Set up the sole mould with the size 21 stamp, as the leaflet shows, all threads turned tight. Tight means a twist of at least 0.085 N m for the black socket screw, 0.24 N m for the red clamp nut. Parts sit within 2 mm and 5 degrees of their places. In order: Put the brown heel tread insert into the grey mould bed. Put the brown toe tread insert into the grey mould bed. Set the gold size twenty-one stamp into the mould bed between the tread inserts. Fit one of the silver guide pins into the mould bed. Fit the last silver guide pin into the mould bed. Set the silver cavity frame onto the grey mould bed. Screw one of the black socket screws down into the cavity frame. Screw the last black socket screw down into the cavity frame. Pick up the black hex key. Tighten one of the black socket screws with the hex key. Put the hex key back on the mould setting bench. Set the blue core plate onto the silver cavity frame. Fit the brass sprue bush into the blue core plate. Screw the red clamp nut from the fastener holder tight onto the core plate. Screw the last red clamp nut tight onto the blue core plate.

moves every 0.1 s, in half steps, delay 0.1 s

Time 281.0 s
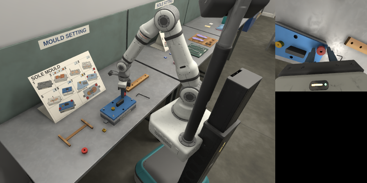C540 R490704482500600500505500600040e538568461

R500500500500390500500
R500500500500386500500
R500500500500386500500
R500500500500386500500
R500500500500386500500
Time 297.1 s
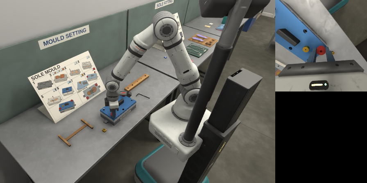C540 R478703435500600500500500400030e532568438

R499502502500616500500
R499502502500616500500
R499502502500618500500
R499502502500618500500
R499502502500618500500
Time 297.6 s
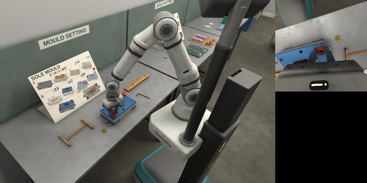C540 R478703435500600500408500461030e532568438

R499502502500618500500
R499502502500616500500
R499502502500616500500
R499502502500618500500
R499502502500618500500
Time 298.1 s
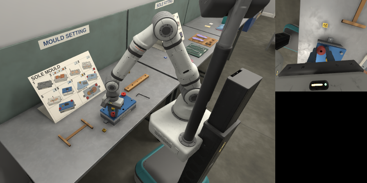C540 R478703435500600500415500553030e532568438

R499502502500618500500
R499502502500610500500
R499502502500570500500
hold
hold
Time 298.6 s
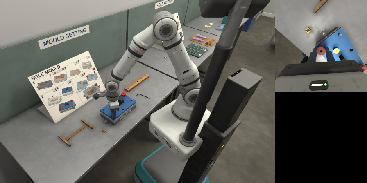C540 R478703435500600500473500596030e532569439

R500502500500502500500
hold
hold
R500502500500500500510
hold
hold
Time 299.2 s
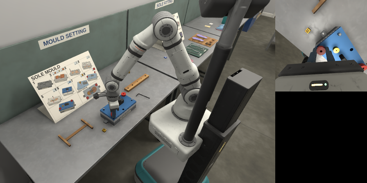C540 R478703435500600500473500596032e532569438

hold
R502500501500492500500
R502500501500452500500
R500500500500408500500
R500500500500386500500
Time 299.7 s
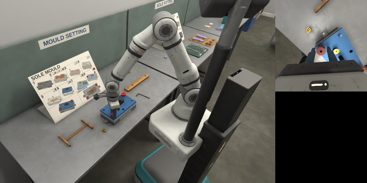C540 R478703436500600500451500587040e532569438

R500500500500382500500
R500500500500382500500
R500498500500382500500
R500498500500382500500
R500500500500382500500
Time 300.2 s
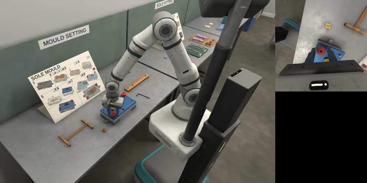C540 R478703436500600500400500498040e532569438

R500500500500382500500
R500500500498382499500
R500500500498382499500
R500500500500382500500
R500500500499380502500
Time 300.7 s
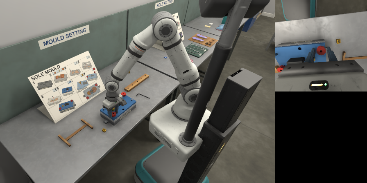C540 R478703436500600500455500411040e532569438

R502500501500380500500
R502500501500382500500
R500500500500382500500
R500500500500382500500
R500500500500382500500
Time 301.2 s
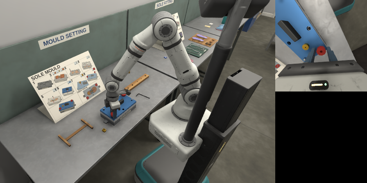C540 R478703436500600500559500419040e532569439

R500500500500382500500
R500498500499382502500
R500498500499382502500
R500500500500382500500
R500500500500382500500
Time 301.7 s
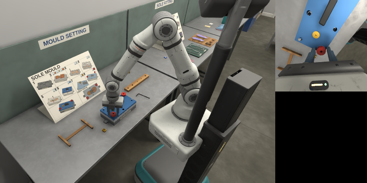C540 R478703436500600500597500525040e532569439

R500500500500382500500
R500500500500382500500
R500500500500390500460
R500500500500430500500
R500498500500474500500
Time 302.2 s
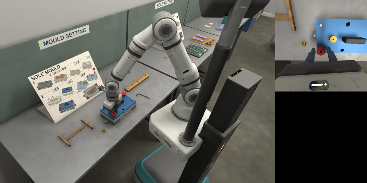C540 R478703436500600500539500592036e532569438

hold
hold
R502500501500500500500
R502500501500508500500
R502500501500548500500
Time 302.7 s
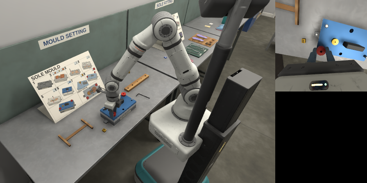C540 R478703435500600500540500591030e532569438

R502500501500592500500
R502500501500614500500
R500500500500618500500
R500500500500618500500
R500500500500618500500
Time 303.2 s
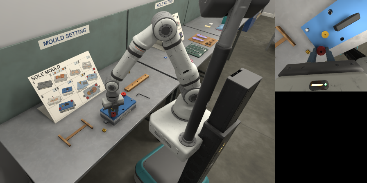C540 R478703436500600500597500522030e532569438

R500500500500618500500
R500500500500618500500
R500500500500618500500
R500500500500620500500
R500500500500620500500
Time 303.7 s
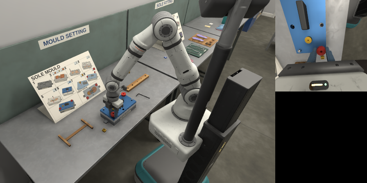C540 R478703436500600500565500424030e532569439

R500500500500618500500
R500500500501618498500
R500500500501618498500
R500500500500618500500
R500500500500618500500
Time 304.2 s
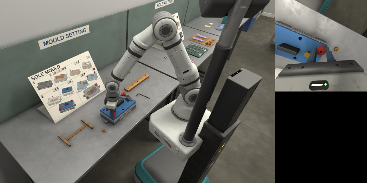C540 R478703435500600500463500407030e532569438

R499500502500618500500
R499500502500618500500
R499500502500620500500
R499500502500620500500
R499500502500618500500
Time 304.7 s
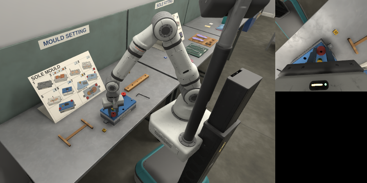C540 R478703435500600500400500490030e532569438

R499500502500618500500
R501500503500618500500
R501500503500618500500
R501500503500618500500
R502500501500612500500
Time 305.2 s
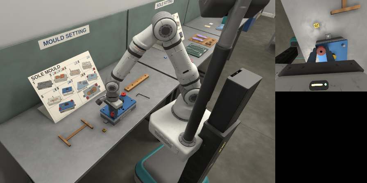C540 R478703435500600500444500583030e532569438

R502500501500570500500
R502500501500526500500
hold
hold
R502500501500500500510
hold
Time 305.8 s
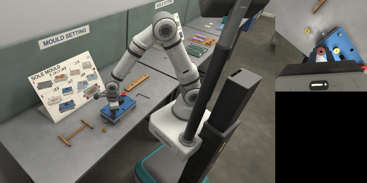C540 R478703435500600500473500596030e532569438

hold
hold
R500498500500492500500
R500498500500452500500
R498500499500408500500
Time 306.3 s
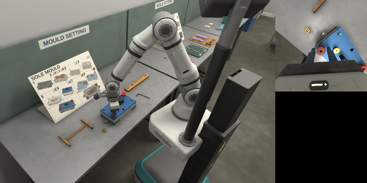C540 R478703436500600500468500595040e532569438

R498500499500386500500
R500500500500382500500
R502500501500382500500
R500500500500382500500
R500500500500382500500
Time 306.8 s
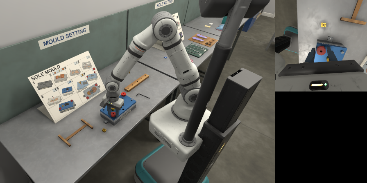C540 R478703436500600500402500520040e532569438

R500500500500380500500
R500498500500380500500
R500498500500382500500
R500500500500382500500
R500500500500382500500
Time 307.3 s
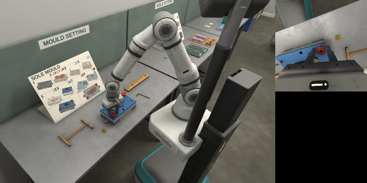C540 R478703435500600500437500422040e532569438

R500500500500382500500
R500500500500382500500
R500500500500382500500
R500500500500382500500
R500500500500382500500
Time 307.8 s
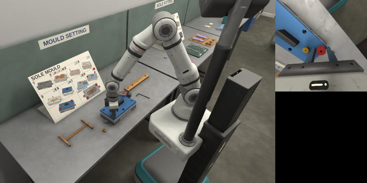C540 R478703435500600500540500408040e532569438

R500500500500382500500
R500500500500382500500
R502500501500382500500
R502498501500382500500
R500498500500382500500
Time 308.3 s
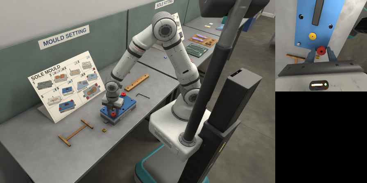C540 R478703436500600500600500492040e532569438

R500500500499382502500
R500500500499382502500
R500500500500382500500
R500500500500388500460
R500500500500430500500
